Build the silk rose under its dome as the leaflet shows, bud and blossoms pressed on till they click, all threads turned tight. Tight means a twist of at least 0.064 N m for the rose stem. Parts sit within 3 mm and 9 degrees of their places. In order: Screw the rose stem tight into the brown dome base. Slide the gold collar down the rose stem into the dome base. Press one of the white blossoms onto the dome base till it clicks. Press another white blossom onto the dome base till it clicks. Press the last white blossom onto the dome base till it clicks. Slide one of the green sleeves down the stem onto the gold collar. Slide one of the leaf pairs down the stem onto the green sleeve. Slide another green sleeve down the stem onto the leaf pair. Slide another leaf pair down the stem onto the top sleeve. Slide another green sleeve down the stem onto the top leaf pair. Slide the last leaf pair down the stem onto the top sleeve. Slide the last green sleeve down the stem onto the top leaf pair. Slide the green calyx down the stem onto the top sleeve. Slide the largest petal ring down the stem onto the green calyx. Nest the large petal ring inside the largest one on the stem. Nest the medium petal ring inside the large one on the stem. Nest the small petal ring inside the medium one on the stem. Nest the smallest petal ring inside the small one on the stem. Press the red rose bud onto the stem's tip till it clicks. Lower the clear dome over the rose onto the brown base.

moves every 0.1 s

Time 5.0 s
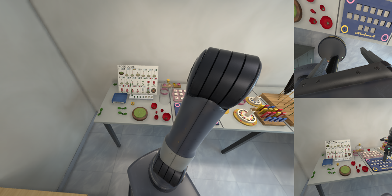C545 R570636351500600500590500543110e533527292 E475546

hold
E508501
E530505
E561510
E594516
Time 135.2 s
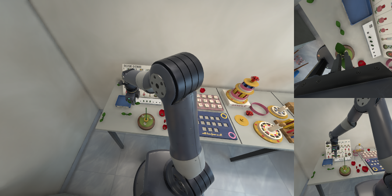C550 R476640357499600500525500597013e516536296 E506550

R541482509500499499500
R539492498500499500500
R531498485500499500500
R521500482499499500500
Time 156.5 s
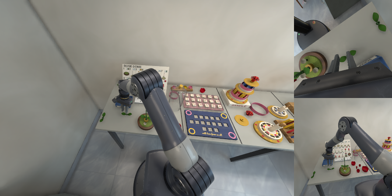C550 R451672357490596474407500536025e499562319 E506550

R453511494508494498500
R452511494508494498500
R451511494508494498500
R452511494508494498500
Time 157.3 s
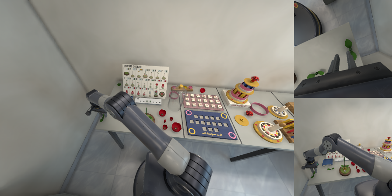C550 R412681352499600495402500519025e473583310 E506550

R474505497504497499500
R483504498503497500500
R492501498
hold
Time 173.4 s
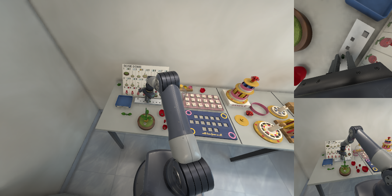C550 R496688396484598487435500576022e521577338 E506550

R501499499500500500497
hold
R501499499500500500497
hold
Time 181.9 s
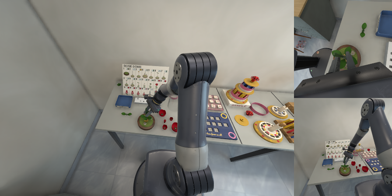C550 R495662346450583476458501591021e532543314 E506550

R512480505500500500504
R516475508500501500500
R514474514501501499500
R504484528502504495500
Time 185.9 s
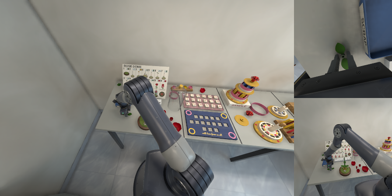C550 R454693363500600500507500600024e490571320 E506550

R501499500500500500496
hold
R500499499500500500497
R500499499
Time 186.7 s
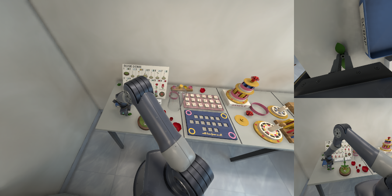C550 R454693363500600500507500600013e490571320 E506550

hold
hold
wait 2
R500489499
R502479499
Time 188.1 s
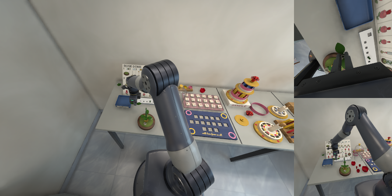C550 R477661370499600500514500599013e509550314 E506550

R533464491500504499500
R531464487500504500500
R531464482499503500500
R529467480499503500500
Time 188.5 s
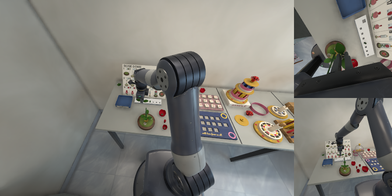C550 R489647366499600500519500598013e519538303 E506550

R524472480500503500500
R520477483500502500500
R515482486
R510488490499501499500
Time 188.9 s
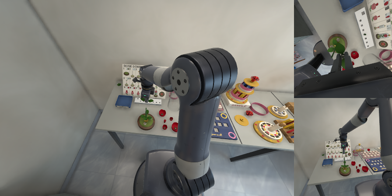C550 R497637359499600500522500598013e526532293 E506550

R506494495
hold
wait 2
R500499499
hold
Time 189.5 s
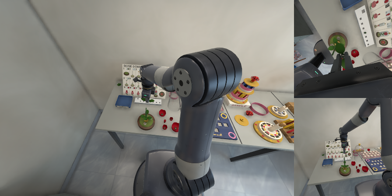C550 R499635357500600499522501597013e527531292 E506550

hold
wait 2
R499500491
R497501482501501501500
R495501477
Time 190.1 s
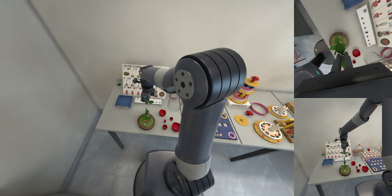C550 R498636355500600499523501597013e527530289 E506550

R495501479
R497504486
R499507493
R501507497
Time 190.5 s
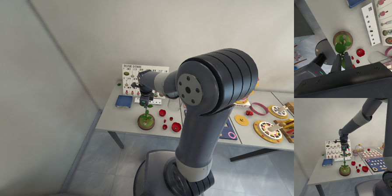C550 R496638347499600500523500597013e527529286 E506550

R501506499
R501506500
R501506500
R501506500
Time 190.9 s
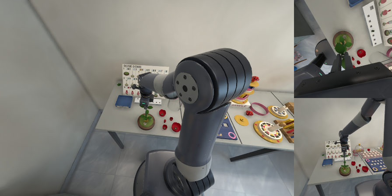C550 R496640347499600500523500597013e527529287 E506550

R501505499
R501503499
hold
hold
hold
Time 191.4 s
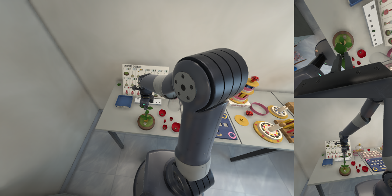C550 R496642347499600500523500597013e526530288 E506550

hold
R500507500
R500514500
R501517500
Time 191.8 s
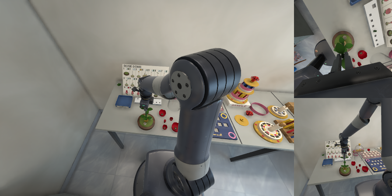C550 R496646347499600500523500597013e525531290 E506550

R501516500
R501516500
R500516499
R501517500
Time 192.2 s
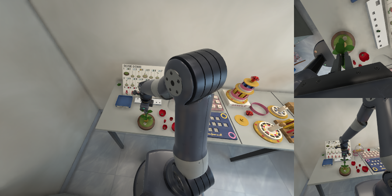C550 R496654347499600500523500597013e523533294 E506550

R501516500
R501513500
R500510500
R500506500
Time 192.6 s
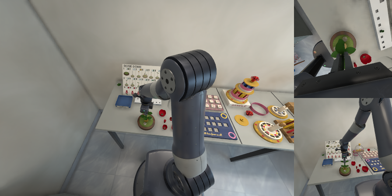C550 R496659347499600500523501597013e521535298 E506550

hold
hold
R501499500500500500512
hold
hold
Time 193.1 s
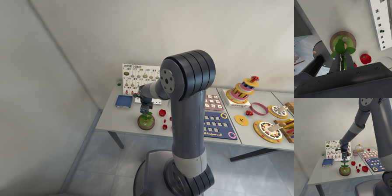C550 R496659347499600500523501597023e521535299 E506550

hold
hold
hold
R501489499
R504478498
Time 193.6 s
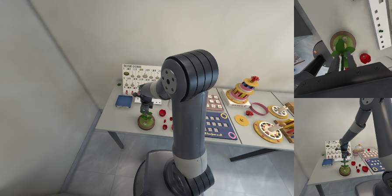C550 R496656347499600500523500597025e522535297 E506550

R514473496
R525475496500499500497
R533483506501494502500
R535491520501489503500
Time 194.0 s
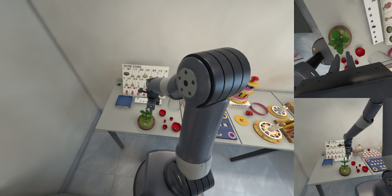C550 R505648348498600500519500598022e529530290 E506550

R522497536501486504500
R505501545501485504500
R495510548500485504500
R491519545500485504500
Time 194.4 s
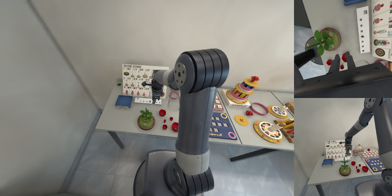C550 R510649366492600499497500600022e530536303 E506550

R490528540500485504500
R491533537500485504500
R492536534500486504500
R492537531500487505500
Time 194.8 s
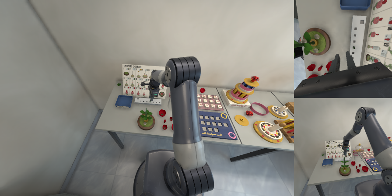C550 R505665385485599495472501596022e527550321 E506550

R493534527500488504500
R494528522500490503500
R495522516500493502500
R497514510501495502500
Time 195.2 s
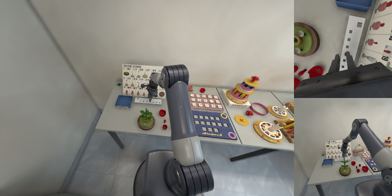C550 R502677393482598492459500591022e526565333 E506550

R498506505
R500501501
R501499499500500500500
R501499499
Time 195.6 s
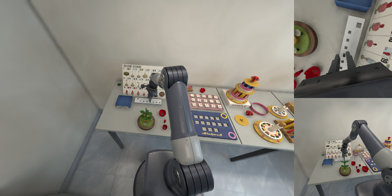C550 R502678394482598492458500591022e526567334 E506550

hold
hold
hold
R504506500
R506514501
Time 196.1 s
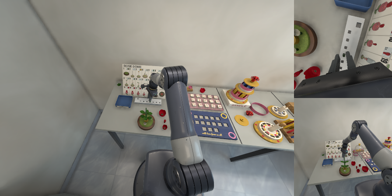C550 R502679395482598492458500591022e526568335 E506550

R506517501
R504515500
R502513500500500500500
R501510499
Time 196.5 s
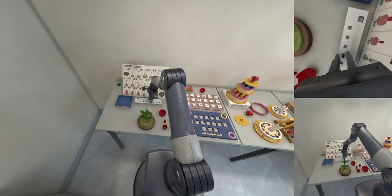C550 R504686395482598492458500591022e526572337 E506550

R501505499
hold
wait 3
R500499499500500500497
R500499499500500500496
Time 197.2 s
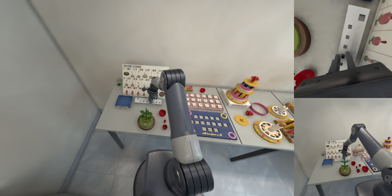C550 R504688395482598492458500591022e526573338 E506550

hold
R501499499500500500497
hold
R501499499500500500497
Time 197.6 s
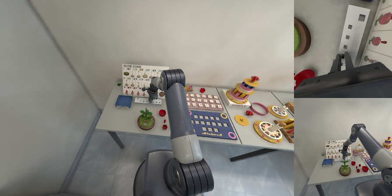C550 R504688395482598491458500591015e526573338 E506550

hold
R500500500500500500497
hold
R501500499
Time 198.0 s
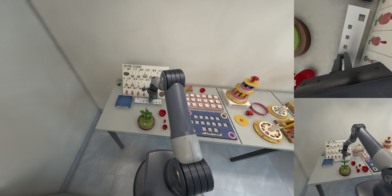C550 R504688395482598491458500591009e526573338 E506550

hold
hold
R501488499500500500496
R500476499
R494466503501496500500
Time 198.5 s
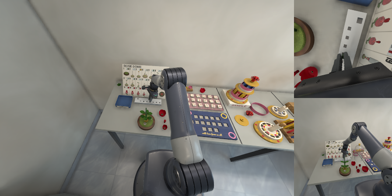C550 R503681395482598491457500590009e527570336 E506550

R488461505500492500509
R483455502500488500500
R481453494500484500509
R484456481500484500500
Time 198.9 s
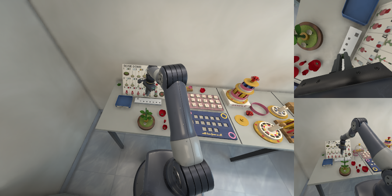C550 R496662395484598488440500580010e524563331 E506550

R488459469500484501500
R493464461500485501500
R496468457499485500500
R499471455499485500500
